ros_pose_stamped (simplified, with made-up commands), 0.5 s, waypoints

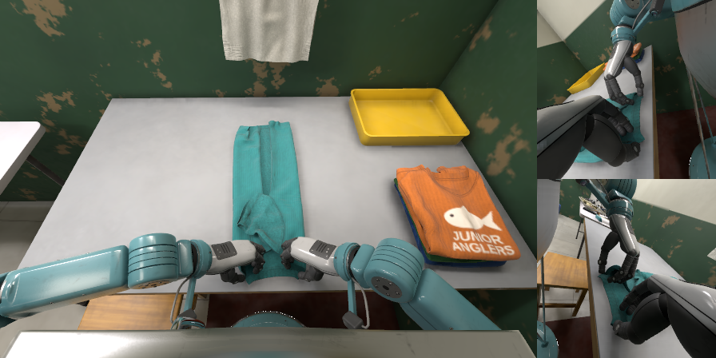R 268 -61 17, -9 19 -98, 66 74 8, 20, tips 16 31 123, 21 65 124, 4 68 124. L 261 45 15, -12 -17 -98, -56 83 -8, 21, tips 16 -29 123, 21 -63 124, 4 -68 124. Base. Head 0 56. Camera 143 0 559, 56 0 -83, 0 -100 0
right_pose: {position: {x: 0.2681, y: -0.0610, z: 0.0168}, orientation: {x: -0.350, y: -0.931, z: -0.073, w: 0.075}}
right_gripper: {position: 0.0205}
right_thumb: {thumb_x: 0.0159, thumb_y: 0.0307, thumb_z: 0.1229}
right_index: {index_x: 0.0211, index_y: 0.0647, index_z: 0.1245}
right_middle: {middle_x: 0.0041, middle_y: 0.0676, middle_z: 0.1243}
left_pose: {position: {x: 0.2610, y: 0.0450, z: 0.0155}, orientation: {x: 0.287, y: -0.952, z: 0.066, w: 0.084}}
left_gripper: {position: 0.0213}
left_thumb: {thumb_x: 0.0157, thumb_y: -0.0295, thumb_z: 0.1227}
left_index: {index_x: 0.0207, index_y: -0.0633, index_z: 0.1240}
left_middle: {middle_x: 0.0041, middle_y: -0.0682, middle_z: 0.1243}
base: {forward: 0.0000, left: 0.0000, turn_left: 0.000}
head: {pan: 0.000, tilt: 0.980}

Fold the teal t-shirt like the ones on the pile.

right_pose: {position: {x: 0.2698, y: -0.0581, z: 0.0147}, orientation: {x: -0.351, y: -0.931, z: -0.070, w: 0.077}}
right_gripper: {position: 0.0000}
right_thumb: {thumb_x: 0.0168, thumb_y: 0.0497, thumb_z: 0.1176}
right_index: {index_x: 0.0202, index_y: 0.0503, index_z: 0.1211}
right_middle: {middle_x: 0.0041, middle_y: 0.0578, middle_z: 0.1225}
left_pose: {position: {x: 0.2631, y: 0.0412, z: 0.0128}, orientation: {x: 0.287, y: -0.952, z: 0.066, w: 0.084}}
left_gripper: {position: 0.0000}
left_thumb: {thumb_x: 0.0172, thumb_y: -0.0495, thumb_z: 0.1171}
left_index: {index_x: 0.0207, index_y: -0.0501, index_z: 0.1204}
left_middle: {middle_x: 0.0041, middle_y: -0.0586, middle_z: 0.1222}
base: {forward: -0.0002, left: -0.0002, turn_left: 0.000}
head: {pan: 0.001, tilt: 0.978}
